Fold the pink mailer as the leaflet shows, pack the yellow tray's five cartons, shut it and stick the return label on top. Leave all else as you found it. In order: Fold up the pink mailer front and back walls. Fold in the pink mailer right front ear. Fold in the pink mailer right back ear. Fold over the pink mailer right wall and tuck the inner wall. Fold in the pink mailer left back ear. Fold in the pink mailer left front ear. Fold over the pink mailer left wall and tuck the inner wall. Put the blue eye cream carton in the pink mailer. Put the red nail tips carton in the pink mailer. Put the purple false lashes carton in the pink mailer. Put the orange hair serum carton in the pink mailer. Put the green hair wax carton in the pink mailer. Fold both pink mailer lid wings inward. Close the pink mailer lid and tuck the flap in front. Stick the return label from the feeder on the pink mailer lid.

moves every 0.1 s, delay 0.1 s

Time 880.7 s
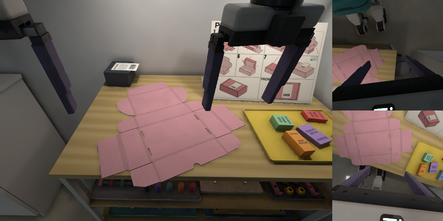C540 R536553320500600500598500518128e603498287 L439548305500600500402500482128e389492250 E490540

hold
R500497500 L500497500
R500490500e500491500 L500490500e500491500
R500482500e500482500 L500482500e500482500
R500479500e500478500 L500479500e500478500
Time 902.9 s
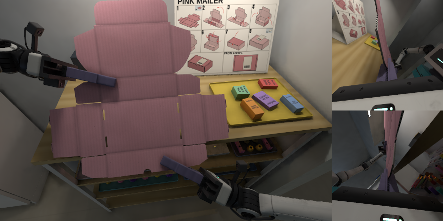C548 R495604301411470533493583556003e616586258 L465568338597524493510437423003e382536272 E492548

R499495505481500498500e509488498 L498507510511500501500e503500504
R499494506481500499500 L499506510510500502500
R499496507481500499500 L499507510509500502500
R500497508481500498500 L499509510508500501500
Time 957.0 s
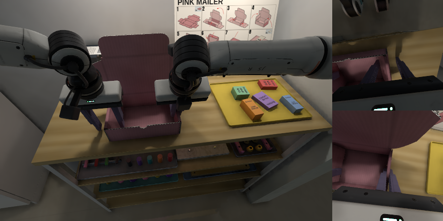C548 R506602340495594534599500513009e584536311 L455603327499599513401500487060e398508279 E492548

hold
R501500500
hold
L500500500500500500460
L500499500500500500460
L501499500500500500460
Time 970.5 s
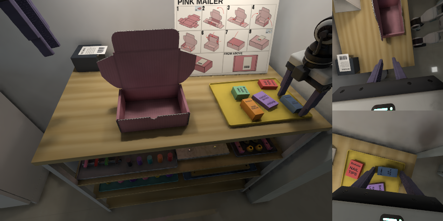C548 R611603353520598504523499403091e624537280 L425551350518598502513500401034e402498276 E492548

R500500500500500500460
R500500500500500500460
R500500500500500500490
R500500500500500500490
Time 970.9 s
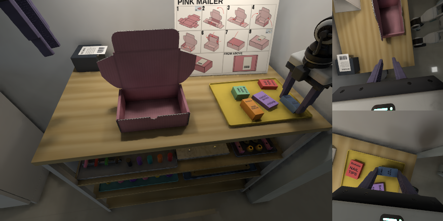C548 R611603353520598504523499403068e624537280 L425551350518598502513500401034e402498276 E492548

R500500500500500500490
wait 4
R500479500
R498460500e499486500
R491458500500497500500
R482468500500494500500
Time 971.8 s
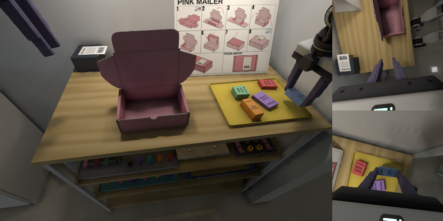C548 R610592353520598505523500403068e624535280 L425552350518598502513500401034e402498276 E492548

R469479501500489500500
R457488500500485500500
R450495500500483500500
R449498500499482500500
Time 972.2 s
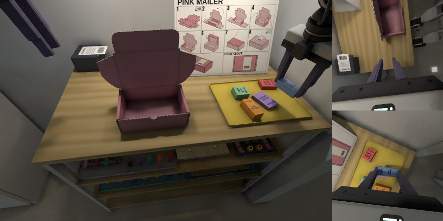C548 R592584353519598509544500410068e620531285 L425552350518598502513500401034e402498276 E492548

R449500500499481501500
R449500500500482501500
R449500500500482501500
R448500500500482500500e481495518
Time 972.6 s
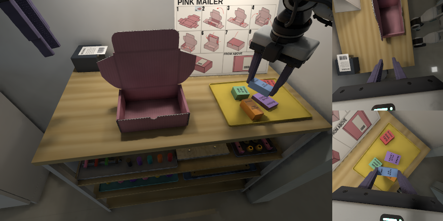C548 R570584353515598513567499426068e613531293 L425552350517598502513500401034e402498276 E492548

R448500500500482500500e479494518
R448499500500482501500
R448499500500482501500
R447499500500482501500
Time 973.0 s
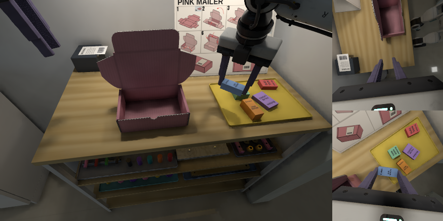C548 R546584353511598517585500448068e602529302 L425552350517598502513500401034e402498276 E492548

R446500500500482500500
R446500501500483500500
R446499502500484501500
R445499502501485501500
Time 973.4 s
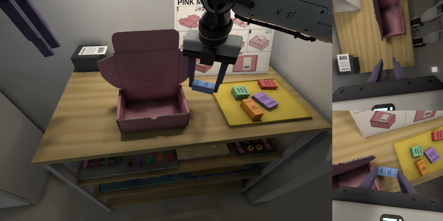C548 R526584353507598519595499469068e590528308 L425552350517598502513500401034e402498276 E492548

R445499502501486501500
R446500502500486501500
R446500502500485501500
R446499502501485500500
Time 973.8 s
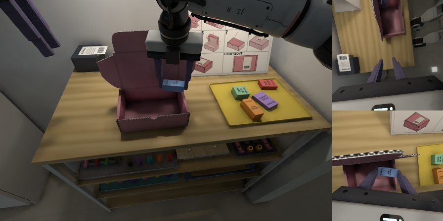C548 R501584354502598519600500490068e572528313 L425552350517598502513500401034e402498276 E492548

R448500502501486500500
R453502502501488501500
R468507502501492501500
R483512501501495501500
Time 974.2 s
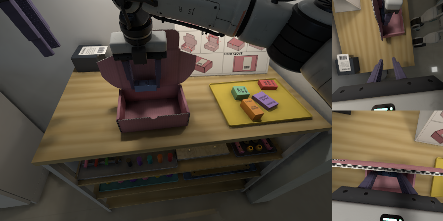C548 R480584354498598520599500510068e552527314 L425552350517598502513500401034e402498276 E492548

R493521501
R498527501
R500528500
R500524500
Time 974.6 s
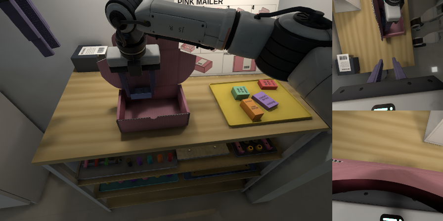C548 R477594354497598520599500513068e549532314 L425552350518598502513500401034e402498276 E492548

R501523500
R501521500
R500512500
R500504500
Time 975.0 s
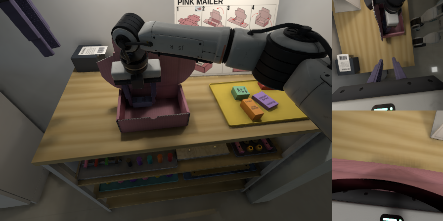C548 R477604354497598520599500513068e549537314 L425552350518598502513500401034e402498276 E492548

hold
hold
R500500499500500500510
R500499499500500500508
R500499500
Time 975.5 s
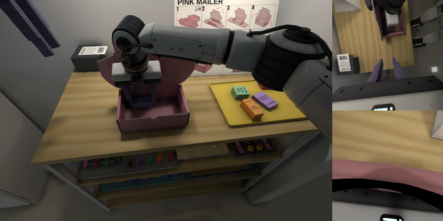C548 R477604354497598520599500513068e549537314 L425552350518598502513500401034e402498276 E492548

hold
hold
hold
R500497500
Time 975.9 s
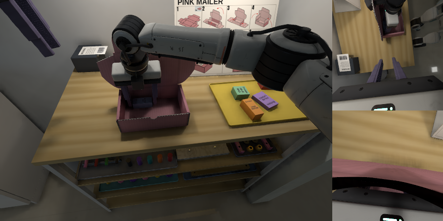C548 R477604354497598520599500513076e549537314 L425552350518598502513500401034e402498276 E492548

R500480500
R500462500
R501456500
R503461500
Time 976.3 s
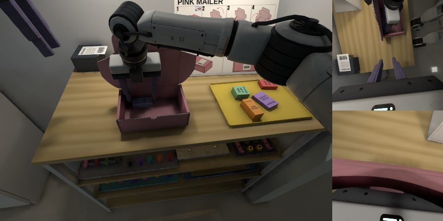C548 R477595354497598521599500513076e549533314 L425552350518598502513500401034e402498276 E492548

R507474500500502500500
R514486500500504499500
R528495499499508499500
R542499499499511500500
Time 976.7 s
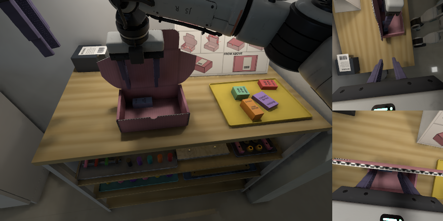C548 R480583354498598521600500510076e551527314 L425552350518598502513500401034e402498276 E492548

R551501499500513500500
R553502498500514500500
R553502497499514500500
R554502498499515500500
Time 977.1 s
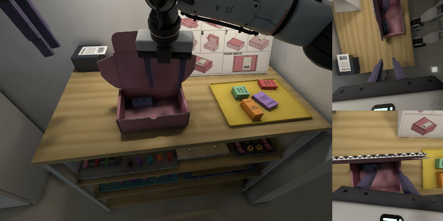C548 R501583354501598521600500491076e570527314 L425552350518598502513500401034e402498276 E492548

R554502499499515499500
R553501500499516499500
R551500503499517499500
R548499506500518499500
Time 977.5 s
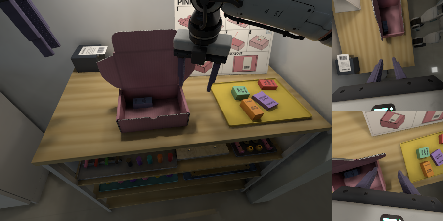C548 R525583353506598519595500468076e588528309 L425552350518598502513500401034e402498276 E492548

R544499508500518499500
R540499510500518500500
R537498512500518500500
R535497512500518499500
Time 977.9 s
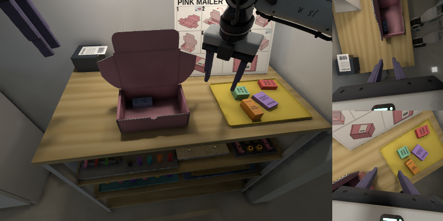C548 R545583357511598517583500444076e598529304 L425552350518598502513500401034e402498276 E492548

R534497512500518499500
R534498513500518500500
R534498513500518500500e505496496
R534497513500517499500
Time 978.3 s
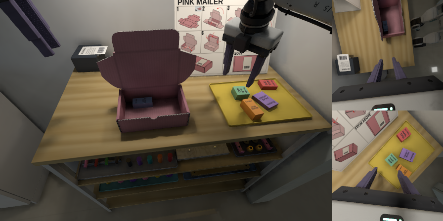C548 R562582363516598512561500421076e602528301 L425552350518598502513500401034e402498276 E492548

R534497513500517499500
R534498513500518500500
R533498512501518500500
R533497512501518499500
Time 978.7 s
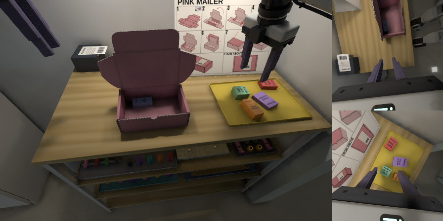C548 R575581368518598507541499409076e603528301 L425552350518598502513500401034e402498276 E492548

R533497512500518499500
R533498513500518499500
R533498513501517499500
R530497512501516499500
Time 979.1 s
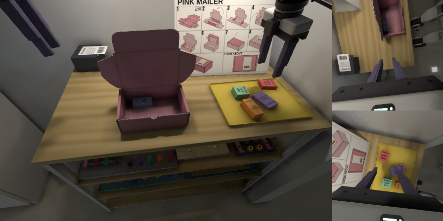C548 R591580374520598501510499401076e599527303 L425552350517598502513500401034e402498276 E492548

R518498508500510500500
R506499503
R500500501501500499500
R500500500
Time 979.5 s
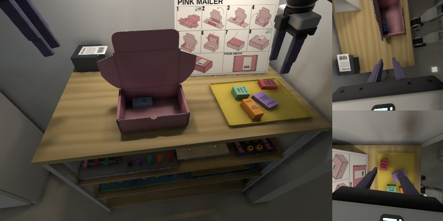C548 R598579377520598498498499400076e596526305 L425552350517598502513500401034e402498276 E492548

R500500500
hold
hold
R505511505500500500490
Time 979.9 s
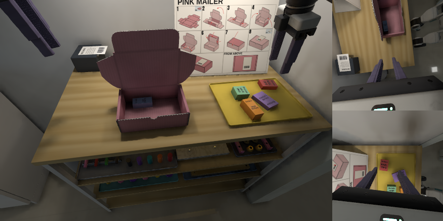C548 R598579377521598499498500400076e597526304 L425552350518598502513500401034e402498276 E492548

R510522510
R510527510500500500500
R507526507
R504525504
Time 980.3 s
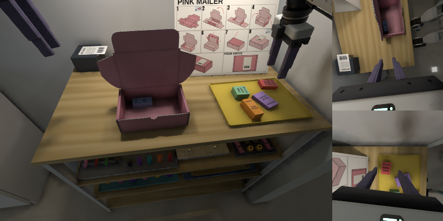C548 R602590380521598499498499400066e594531306 L425552350518598502513500401034e402498276 E492548

R502524502
R501523501
R500521500
R500517500
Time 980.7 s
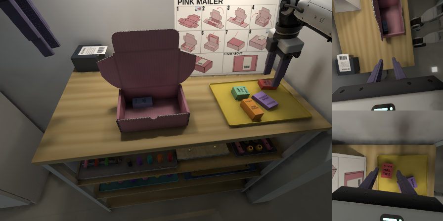C548 R602600381521598499498500400066e594535306 L425552350518598502513500401034e402498276 E492548

R500513500
R500507500
hold
hold
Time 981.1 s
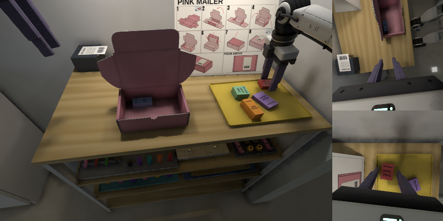C548 R602603381521598499498500400066e595537306 L425552350518598502513500401034e402498276 E492548

R500500500500500500460
R500500500500500500460
R500500500500500500460
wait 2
R500500500500500500460
R500500500500500500490
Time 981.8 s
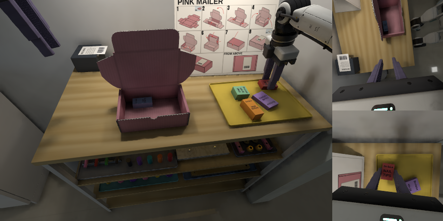C548 R602603381521598499498500400043e595537306 L425552350518598502513500401034e402498276 E492548

R500500500500500500490
R500500500500500500490
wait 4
R500479500
R498459499500499500500
R491456496500496500500
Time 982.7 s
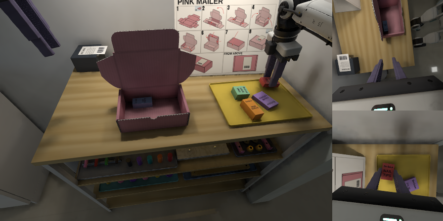C548 R602597381521598500498500400042e595536306 L425552350517598502513500401034e402498275 E492548

R483467493500491500500
R473480489500486500500
R466490485499483500500
R463496484499482500500
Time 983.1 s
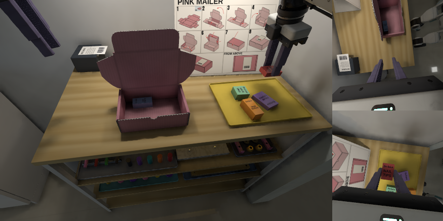C548 R593585377521598504515501401042e599529304 L425552350518598502513500401034e402498276 E492548

R462499484499482501500
R463500484499481501500
R463500484499481501500
R462500485499481500500
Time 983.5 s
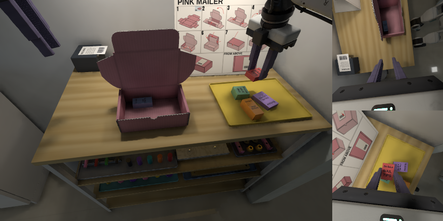C548 R577584370519598509542500409042e603529301 L425552350518598502513500401034e402498276 E492548

R462500485499481500500
R462500484499481501500
R462500484500482501500e496496502
R462500484500481500500 Le502498500
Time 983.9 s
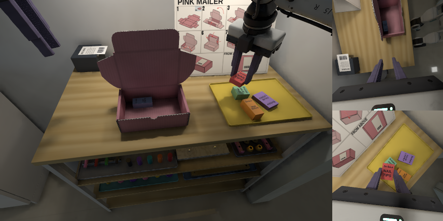C548 R560584363516598514567500425042e602529301 L425552350518598502513500401034e402498276 E492548

R461500485500481500500
R461500486499481501500
R461500486499481501500
R460499488500481500500
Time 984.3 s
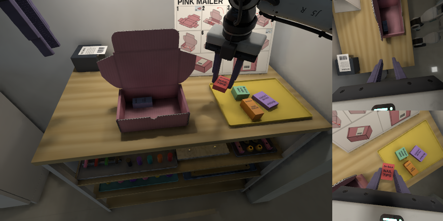C548 R541584356510598518587500451042e597528304 L425551350518598502513500401034e403498275 E492548

R459499489500481500500
R459500491500482500500
R458500493500482501500
R457499494500481501500
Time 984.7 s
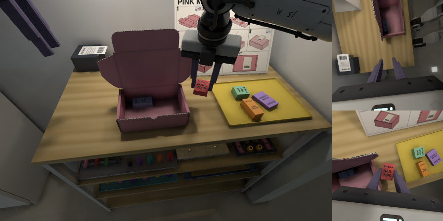C548 R525583352506598520597500474042e590528308 L425551350517598502513500401034e402498275 E492548

R456499495500481500500
R456500496500481500500
R459502496500482500500
R470506497500488501500
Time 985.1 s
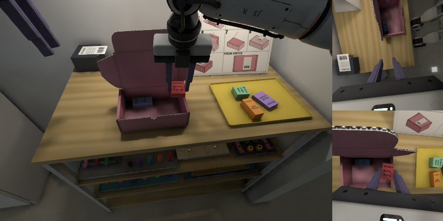C548 R506583350500598520600499503042e578527312 L425551350517598502513500401034e403498275 E492548

R482512499500493501500
R492522500
R497528500500499500500
R500528500500499500500
